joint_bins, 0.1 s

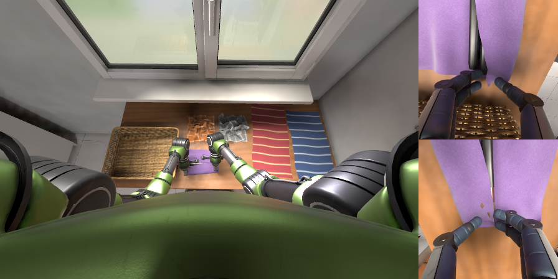R joints -31 4 63 19 -104 27, 310 -36 27, -4 0 -100, 100 5 -4, 21, tips 0 -20 146, 12 18 146, -12 18 146. L joints -15 -8 75 12 -108 17, 282 144 28, -4 0 -100, -100 -5 4, 21, tips 0 20 145, 12 -18 146, -12 -19 147. Torso joints 798. Base. Head 0 69. Camera 88 0 1027, 36 0 -93, 0 -100 0

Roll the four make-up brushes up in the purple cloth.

128 128 127 128 128 128 44 128 128 128 128 128 128 128 128 128 128 128 128 128 128 128 43 128 128 128 128 128 128 128 128 128 128 128 128 128 128 128
